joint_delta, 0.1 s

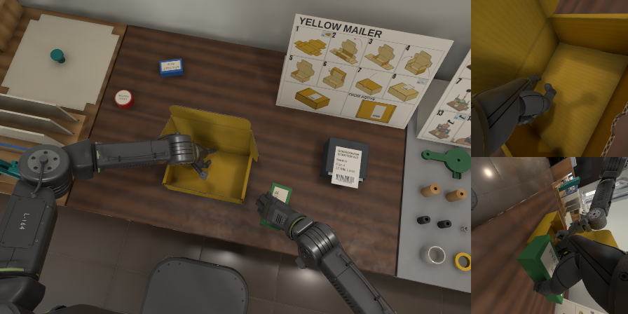R joints 11 71 -36 128 65 -39 -48, 413 -212 905, 46 -5 -88, 12 99 0, 51, tips 13 7 104, 17 70 105, 3 70 105, -11 71 102, -23 67 92. L joints 72 20 -103 82 65 -60 49, 500 34 813, -38 15 -91, -85 34 41, 0, tips 36 -67 75, 23 -120 82, 4 -30 61, -8 -28 55, -17 -29 51. Torso joints 762. Base. Camera 262 -137 1830, 28 6 -96, 20 -98 0

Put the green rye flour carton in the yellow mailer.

R500501500501500501501485t500520497i500488499m500494499r500498500l500500500 L500500500500500500501500i500498497m500500500r500500501l500500500 B503500500
